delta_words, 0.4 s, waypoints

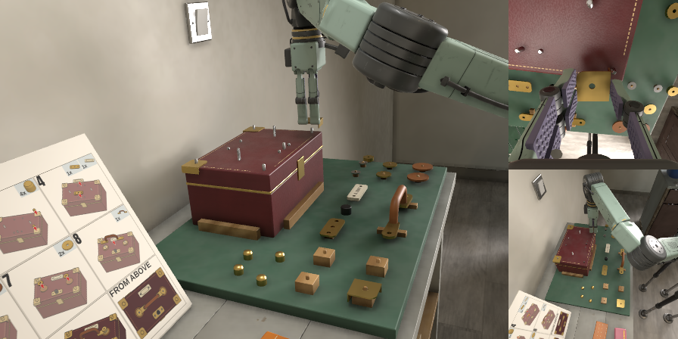R 102 228 959, 1 100 -1, 35 0 94, 38. Camera 1223, -3 34 94, 100 8 0

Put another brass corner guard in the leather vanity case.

R right 4 down 15 away 29 tipaway 1 cw 6 tipleft 1 close 37
